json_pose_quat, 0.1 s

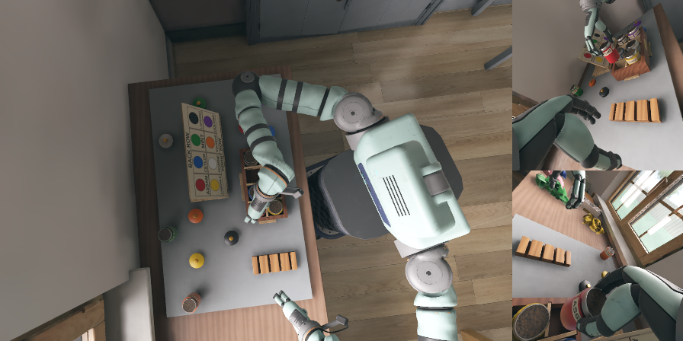R 462 -82 160, 0 0 -100, 84 54 0, 43, tips 13 10 104, 18 66 105, 3 66 105. L 474 200 164, 0 0 -100, -50 86 0, 59, tips 12 -3 104, 18 -75 105, 3 -75 105. Base. Camera 469 -70 1105, -5 -13 -99, -93 38 0
{"right": {"position": [0.462, -0.082, 0.160], "rotation": [0.000, 0.480, 0.877, -0.002], "gripper": 0.043, "thumb": [0.013, 0.010, 0.104], "index": [0.018, 0.066, 0.105], "middle": [0.003, 0.066, 0.105]}, "left": {"position": [0.474, 0.200, 0.164], "rotation": [0.000, -0.261, 0.965, 0.000], "gripper": 0.059, "thumb": [0.012, -0.003, 0.104], "index": [0.018, -0.075, 0.105], "middle": [0.003, -0.075, 0.105]}, "base": [0.000, 0.000, 0.000]}

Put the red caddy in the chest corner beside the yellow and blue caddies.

{"right": {"position": [0.461, -0.082, 0.151], "rotation": [0.000, 0.480, 0.877, 0.000], "gripper": 0.028, "thumb": [0.014, 0.028, 0.102], "index": [0.018, 0.055, 0.104], "middle": [0.004, 0.059, 0.103]}, "left": {"gripper": 0.060, "thumb": [0.012, -0.002, 0.104]}}
